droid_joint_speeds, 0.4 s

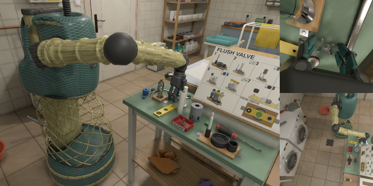R joints 105 15 68 97 103 71 -84, 706 111 20, -1 0 -100, 34 94 0, 70. Torso joints 515. Camera 880 -894 587, -33 81 -48, 92 40 3

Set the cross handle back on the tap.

[0.00, 0.00, 0.00, -0.01, 0.00, 0.00, 0.00, 0.73, 0.000]
